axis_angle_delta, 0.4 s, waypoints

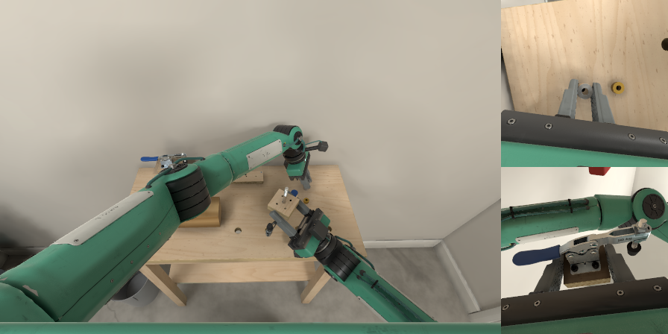R 441 -78 213, 48 71 51, -83 56 1, 56. L 639 -199 37, -15 -43 -89, -95 32 1, 19. Base. Head 0 50. Camera 132 -2 730, 64 0 -77, 0 -100 0

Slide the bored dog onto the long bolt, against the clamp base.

right position: 0.1 -0.1 0.0; rotation: 0.97 -0.25 0.00 0.1; gripper: 4.6
left position: -0.1 -0.1 0.4; rotation: 0.25 -0.37 -0.89 0.6; gripper: 0.0
base: 0.0 0.0 0.0
